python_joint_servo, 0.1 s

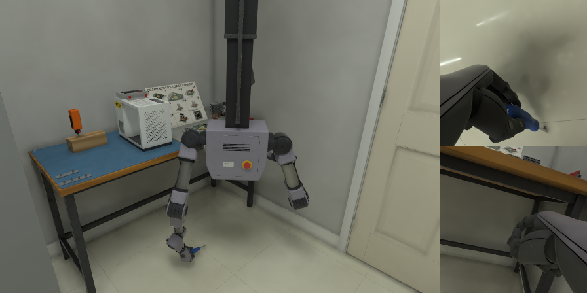R joints -7 21 136 62 -65 -6, 418 -141 553, 13 60 -79, 75 46 47, 0, tips 33 78 95, 26 110 121, 5 40 64, -11 38 58, -27 36 55. L joints -34 10 68 75 -27 101, 87 262 71, 80 -43 -41, 47 3 88, 18, tips 15 -28 124, 22 -59 126, 5 -63 125, -12 -43 56, -28 -40 51. Torso joints 24. Base. Camera -1236 22 1353, 92 4 -38, 5 -100 1
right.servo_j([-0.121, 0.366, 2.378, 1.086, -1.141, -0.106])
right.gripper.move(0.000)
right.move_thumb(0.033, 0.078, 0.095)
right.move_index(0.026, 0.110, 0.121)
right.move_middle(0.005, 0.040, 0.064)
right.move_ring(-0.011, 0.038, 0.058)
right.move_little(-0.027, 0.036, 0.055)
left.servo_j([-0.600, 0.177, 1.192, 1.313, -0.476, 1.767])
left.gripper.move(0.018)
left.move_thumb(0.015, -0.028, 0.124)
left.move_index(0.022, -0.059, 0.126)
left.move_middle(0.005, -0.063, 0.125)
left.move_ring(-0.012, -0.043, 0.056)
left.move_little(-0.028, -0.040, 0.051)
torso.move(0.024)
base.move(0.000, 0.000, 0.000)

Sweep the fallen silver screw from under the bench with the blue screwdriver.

right.servo_j([-0.120, 0.365, 2.378, 1.086, -1.142, -0.105])
right.move_little(-0.027, 0.035, 0.055)
left.servo_j([-0.600, 0.176, 1.191, 1.318, -0.478, 1.763])
left.gripper.move(0.003)
left.move_thumb(0.020, -0.062, 0.110)
left.move_index(0.020, -0.041, 0.118)
left.move_middle(0.005, -0.046, 0.117)
left.move_little(-0.028, -0.040, 0.050)
